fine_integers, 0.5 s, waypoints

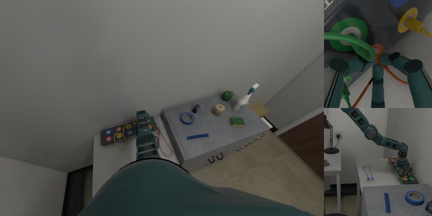R 627 62 70, 58 33 -75, 64 39 67, 7, tips 0 -15 153, 11 6 153, -7 4 151. Base. Camera 98 -17 912, 60 -14 -79, -23 -97 0
62731,6201,6992,13046,22899,8627,743,0,-1465,15266,1114,643,15309,-739,427,15119,0,0,0

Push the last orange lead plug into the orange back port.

61860,6344,5489,13195,23123,8397,2476,0,-1462,15270,-1781,-1069,13178,2313,-1372,12464,20,0,-4
